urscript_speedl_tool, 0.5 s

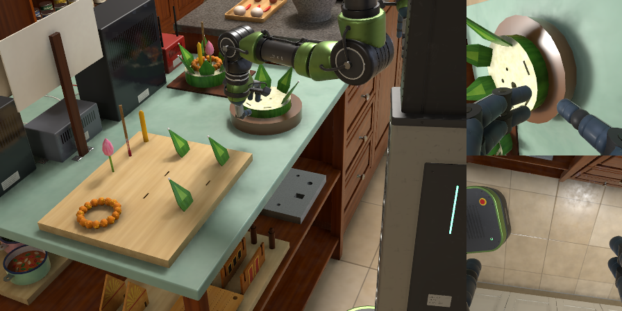R 440 707 1622, 0 100 0, 20 0 98, 126, tips 0 -75 146, 12 74 147, -12 74 147. L -9 788 1460, 22 77 59, -40 63 -67, 26, tips 0 22 146, 12 -21 146, -12 -21 147. Base. Camera 896, -4 55 84, 100 7 0

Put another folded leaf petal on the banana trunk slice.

speedl(in_tool([0.000, 0.000, 0.000, 0.00, 0.00, 0.00]), a=5) # right
rq_move(0) # right
set_thumb([0.000, 0.000, 0.000]) # right
set_index([0.000, 0.000, 0.000]) # right
set_middle([0.000, 0.000, 0.000]) # right
speedl(in_tool([-0.024, 0.113, -0.094, -0.32, 1.14, 1.24]), a=5) # left
rq_move(203) # left
set_thumb([0.000, 0.000, 0.000]) # left
set_index([0.000, 0.000, 0.000]) # left
set_middle([0.000, 0.000, 0.000]) # left
set_base([0.000, 0.000, 0.000])
